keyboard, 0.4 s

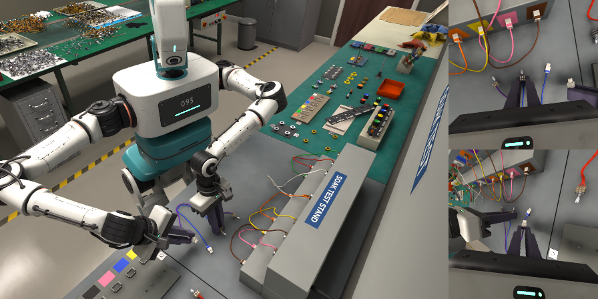R -92 759 496, 51 75 41, -44 64 -63, 11. L -4 805 558, 16 98 -12, -66 1 -76, 14. Base. Camera 820, 1 65 76, 100 -2 0

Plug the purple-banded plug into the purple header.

R> x11 L> f1 z13
